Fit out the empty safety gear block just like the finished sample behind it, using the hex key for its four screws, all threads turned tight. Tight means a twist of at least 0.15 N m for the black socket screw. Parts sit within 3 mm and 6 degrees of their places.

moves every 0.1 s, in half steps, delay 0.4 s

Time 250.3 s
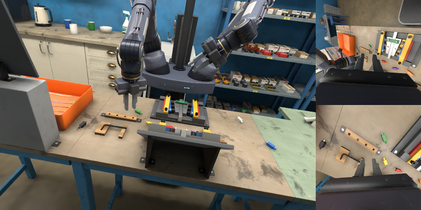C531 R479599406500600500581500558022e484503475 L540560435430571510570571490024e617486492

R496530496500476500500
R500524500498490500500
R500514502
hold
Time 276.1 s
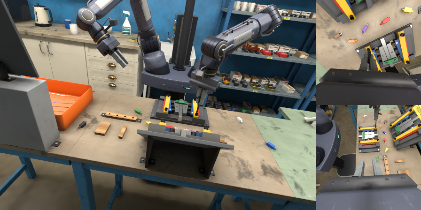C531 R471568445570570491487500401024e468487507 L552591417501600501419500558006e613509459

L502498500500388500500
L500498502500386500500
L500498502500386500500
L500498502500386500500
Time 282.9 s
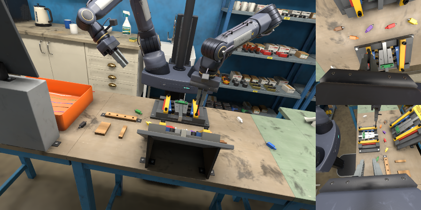C531 R471568445570570491487500401024e468487507 L553593417500600501415500553006e613509459

L500492504502492500500
L500484504502478500500
L500484504500442500500
L500494502500406500500
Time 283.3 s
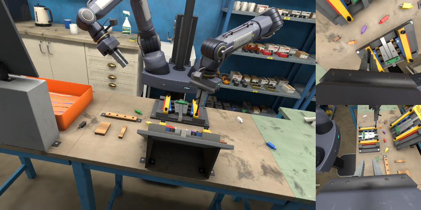C531 R471568445570570491487500401024e468487507 L553593417501600501427500568006e615511458

L502500502500390500500
L500498500500386500500
L500498502500388500500
L500498502500386500500
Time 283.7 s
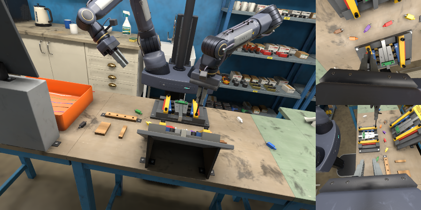C531 R471568445570570491487500401024e468487507 L553591417500600502406500534006e613508460

L502500502500384500500
L502498502500386498500
L500498502500384498500
L500500502500386500500
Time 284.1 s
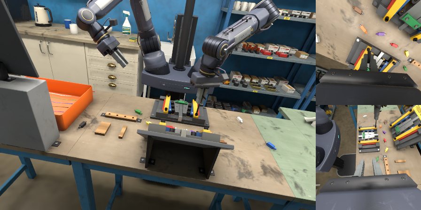C531 R471568445570570491487500401024e468487507 L552591417499600501413500452006e609503463

L502500500500386500500e484488510
L502498502500386500500
L502498502500386500500
L502498502500388500500
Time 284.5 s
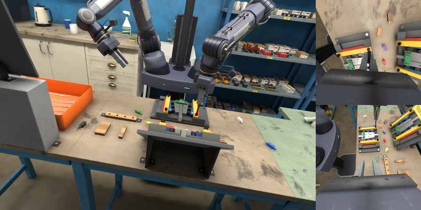C531 R471568445570570491487500401024e468487507 L552591417499600500469500405006e605500466

L500498500500388500500
L500498502500386500500
L502500502500388500500
L502500502500386500500
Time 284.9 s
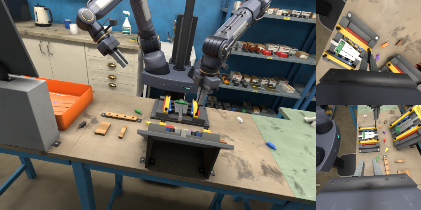C531 R471568445570570491487500401024e468487507 L553591417499600499550500414006e601497469

L502498502500386500500
L502498502500388500500
L502500502500386500500
L500500502500388500500
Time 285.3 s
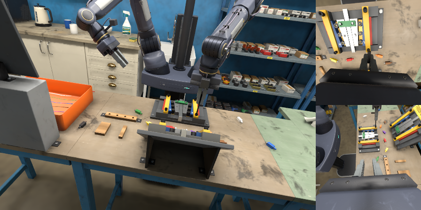C531 R471568445570570491487500401024e468487507 L553591417500600499600500492006e593493472

L500498502500388500500
L502498502500386500500
L502500502500388500500
L502500502500388500500
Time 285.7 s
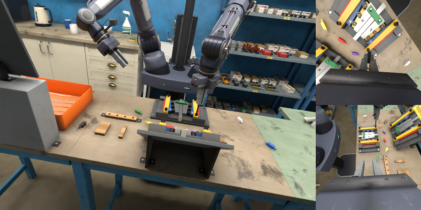C531 R471568445570570491487500401024e468487507 L553591417501600499573500568006e586492475

L502498502500386500500
L502498502498388500500e470500510
L500498502498404500500
L500500502500422500500
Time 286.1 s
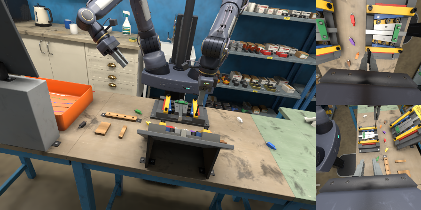C531 R471568445570570491487500401024e468487507 L553591417501600501508499600006e581491477

L502500502500446500500
L502498502500472500500
L502500504500488500500
L502502502
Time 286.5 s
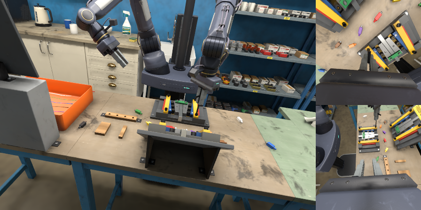C531 R471568445570570491487500401024e468487507 L552591417501600501431500573006e573491480

L502504502
L502506502
hold
hold
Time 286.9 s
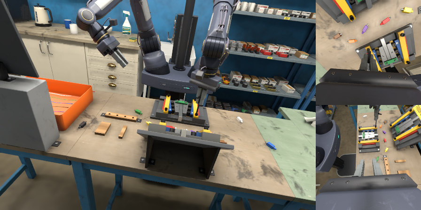C531 R471568445570570491487500401024e468487507 L553592417501600501422500562006e572492480

hold
L500500502500546500500
L500502502500594500500
L500502502500610502500
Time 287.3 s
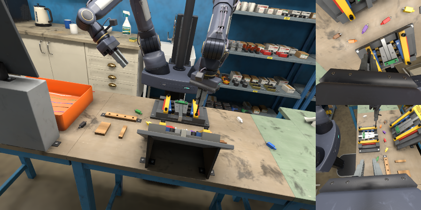C531 R471568445570570491487500401024e468487507 L553593417501600501422500563006e571492480

L502500502500612502500
L500500502502614502500
L500500502502614502500
L500500502502612502500
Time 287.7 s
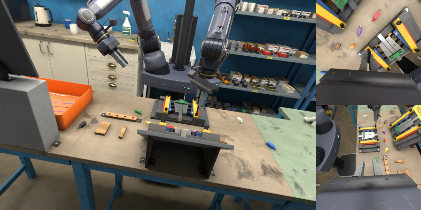C531 R471568445570570491487500401024e468487507 L553593417502600501456501590006e574492479

L500502504500612502500
L500502504500614502500
L500502504502614500500
L500502504502614500500
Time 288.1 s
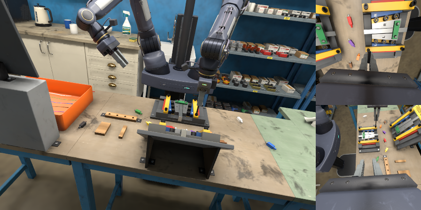C531 R471568445570570491487500401024e468487507 L553593417502600500537500593006e582492476

L500502504502612500500
L500502504502612500500
L500502504502614500500
L502502504502612502500
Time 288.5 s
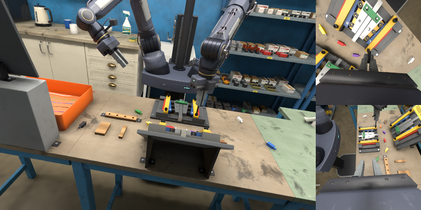C531 R471568445570570491487500401024e468487507 L553593417501600498594499534006e588493473

L502502504502614502500
L502502504500612500500
L502502504500614500500e530520480
L502502504500614500500
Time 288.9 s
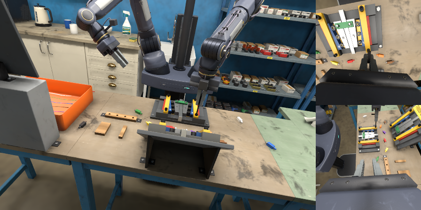C531 R471568445570570491487500401024e468487507 L552593417500600498588499453006e595495471

L502502504502610500500
L502502504502610500500
L502502504500612500500
L502502504500612500500
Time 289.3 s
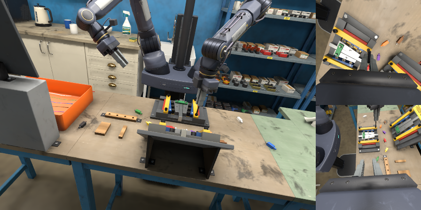C531 R471568445570570491487500401024e468487507 L552593417499600499523499403006e601498468

L502502502500610500500
L502502502502610500500
L502502502502610500500
L502502504500594502500
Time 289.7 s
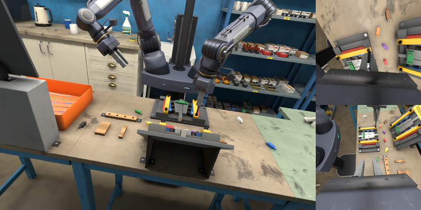C531 R471568445570570491487500401024e468487507 L552593417499600500435500424006e607502464

L502502504500572502500
L502502502500552500500
L500502502502536500500
L500502502500530500500
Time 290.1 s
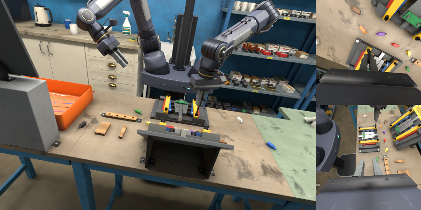C531 R471568445570570491487500401024e468487507 L552593417500600501401500483006e610506461

L502502504500528500500
L502502502500526500500e508512492
L502502502502526500500
L502502502502520500500
